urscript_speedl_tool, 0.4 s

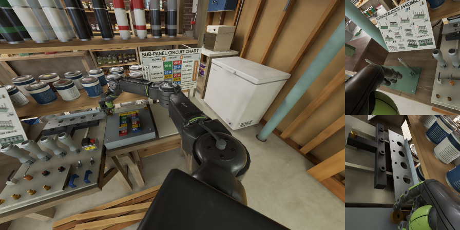R -382 444 546, -1 100 -3, -98 -1 21, 2, tips 4 35 124, 27 60 126, 6 45 70, -10 42 62, -22 41 56. L -548 212 60, 0 100 0, 88 0 -48, 96, tips 15 12 123, 21 -106 124, 4 -106 125, -13 -107 122, -28 -104 102. Base. Head -61 40. Camera 1357, 0 64 77, 100 0 0

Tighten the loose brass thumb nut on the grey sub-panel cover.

speedl(in_tool([0.000, 0.000, 0.000, 0.00, 0.00, 0.00]), a=5) # right
rq_move(255) # right
set_thumb([0.009, 0.003, -0.008]) # right
set_index([-0.007, 0.001, -0.002]) # right
set_middle([0.000, 0.000, 0.000]) # right
set_ring([0.000, 0.000, 0.000]) # right
set_little([0.000, 0.000, 0.000]) # right
speedl(in_tool([0.000, 0.000, 0.000, 0.00, 0.00, 0.00]), a=5) # left
rq_move(0) # left
set_thumb([0.000, 0.000, 0.000]) # left
set_index([0.000, 0.000, 0.000]) # left
set_middle([0.000, 0.000, 0.000]) # left
set_ring([0.000, 0.000, 0.000]) # left
set_little([0.000, 0.000, 0.000]) # left
set_base([0.000, 0.000, 0.000])
set_head([0.00, 0.00])
